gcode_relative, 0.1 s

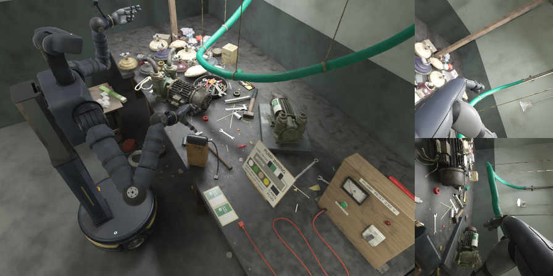R 495 -319 1065, 69 -35 -64, 60 77 23, 96, tips 15 -12 123, 23 106 124, 6 106 125, -10 40 66, -21 38 60. L 523 311 1368, 87 -46 16, -49 -85 20, 96, tips 15 12 123, 23 -106 124, 6 -106 125, -10 -40 67, -21 -39 60. Base. Camera 33 -1117 1932, 37 57 -73, 83 -55 0

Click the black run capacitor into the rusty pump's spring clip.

T1 G91 G1 X-8.6 Y3.7 Z-11.0 A1.6 B3.7 C0.0 S96.0
